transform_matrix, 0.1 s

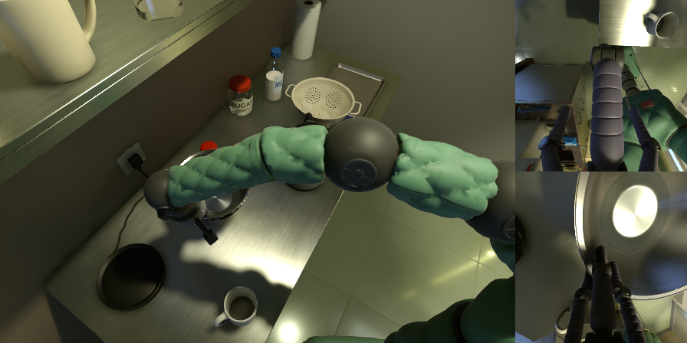R 640 -405 137, -7 -26 -96, -25 -93 27, 22. L 568 36 395, 0 0 -100, 0 -100 0, 102. Camera 476 -74 822, 2 -58 -82, -100 -4 1
right matrix: 0.966 -0.252 -0.065 0.640 -0.260 -0.930 -0.258 -0.405 0.004 0.266 -0.964 0.137; gripper: 0.022
left matrix: 1.000 0.001 -0.002 0.568 0.001 -1.000 0.002 0.036 -0.002 -0.002 -1.000 0.395; gripper: 0.102

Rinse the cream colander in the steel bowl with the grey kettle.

right matrix: 0.966 -0.249 -0.070 0.641 -0.259 -0.926 -0.274 -0.405 0.004 0.282 -0.959 0.146; gripper: 0.000
left matrix: 1.000 0.001 -0.001 0.568 0.001 -1.000 0.001 0.036 -0.001 -0.001 -1.000 0.395
